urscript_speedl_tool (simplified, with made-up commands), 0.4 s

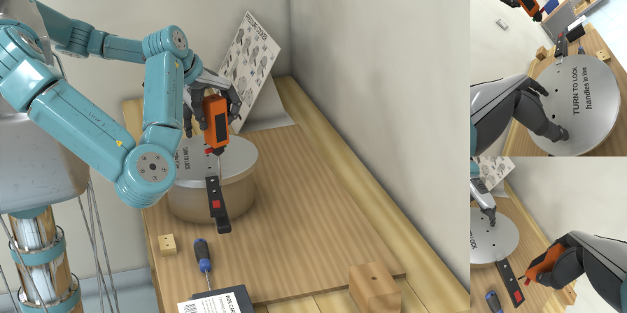R -91 652 1413, -2 100 1, 85 1 53, 36, tips 14 22 124, 22 72 126, 5 73 124. L -147 824 1681, 1 100 0, -67 0 74, 56, tips 15 2 124, 15 -95 125, 7 -44 73. Base. Camera 994, -3 46 88, 100 7 0

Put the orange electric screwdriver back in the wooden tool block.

right: speedl(in_tool([-0.187, 0.079, -0.013, -0.01, 0.01, 0.02]), a=5)
right: rq_move(201)
right: set_thumb([0.000, 0.000, 0.000])
right: set_index([0.000, 0.000, 0.000])
right: set_middle([0.000, 0.000, 0.000])
left: speedl(in_tool([-0.012, 0.147, -0.019, 0.00, 0.00, -0.12]), a=5)
left: rq_move(144)
left: set_thumb([0.000, -0.028, -0.019])
left: set_index([0.000, 0.031, -0.028])
left: set_middle([0.000, 0.000, 0.002])
set_base([0.000, 0.000, 0.000])
